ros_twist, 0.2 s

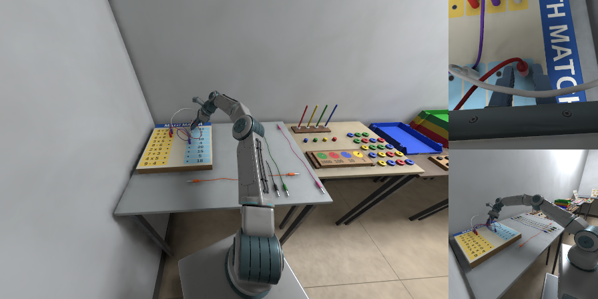R 785 -12 66, 21 63 -75, 94 -33 -1, 23. Base. Head -23 43. Camera 0 117 587, 67 -29 -68, -39 -92 0

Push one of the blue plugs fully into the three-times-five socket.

twist: {linear: {x: -0.017, y: -0.041, z: 0.055}, angular: {x: 0.00, y: 0.00, z: 0.00}}
gripper: {position: 0.023}
cmd_vel: {linear: {x: 0.000, y: 0.000}, angular: {z: 0.00}}
head: {pan: 0.00, tilt: 0.00}
